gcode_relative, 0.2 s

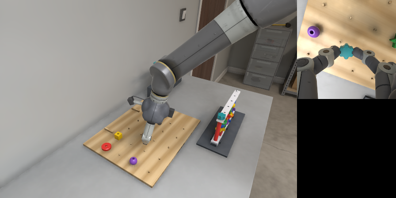R 732 36 85, 20 5 -98, 26 -97 0, 23, tips 0 -25 175, 30 102 173, 0 22 178, -30 102 173. Base. Camera 469 536 595, 40 -76 -52, -88 -47 1

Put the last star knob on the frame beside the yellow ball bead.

G91 G1 X-21.9 Y-35.9 Z21.2 A-0.1 B-0.2 C3.7 S8.1
M100 (thumb) 0.0 -1.9 0.5
M100 (index) 0.0 2.5 -1.8
M100 (ring) 0.0 2.7 -2.3
